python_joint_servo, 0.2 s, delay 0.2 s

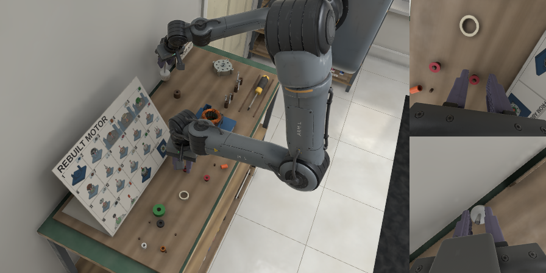R joints 19 11 -41 74 8 -71 60, 550 -144 117, 38 -19 -91, -47 -88 0, 25. L joints -23 5 -5 103 -15 -79 -58, 277 219 64, 0 0 -100, 98 19 0, 32. Torso joints 651. Base. Camera -37 849 1087, 23 -59 -78, -90 -44 6
right.servo_j([0.329, 0.188, -0.722, 1.285, 0.146, -1.240, 1.043])
right.gripper.move(0.025)
left.servo_j([-0.407, 0.084, -0.079, 1.796, -0.260, -1.379, -1.019])
left.gripper.move(0.032)
torso.move(0.651)
base.move(0.000, 0.000, 0.000)

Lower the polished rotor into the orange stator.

right.gripper.move(0.000)
